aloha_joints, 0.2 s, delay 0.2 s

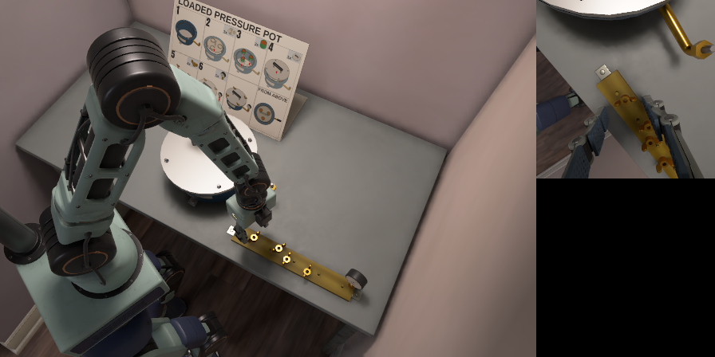R joints 13 26 -2 137 3 17 70, 342 -78 81, 0 0 -100, 100 5 0, 55. Torso joints 402. Camera 124 -408 1072, 30 37 -88, 78 -62 0
[0.224, 0.450, -0.028, 2.399, 0.058, 0.294, 1.221, 0.40, 0.402]

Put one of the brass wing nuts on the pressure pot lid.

[0.234, 0.521, -0.019, 2.395, 0.062, 0.226, 1.206, 0.40, 0.402]
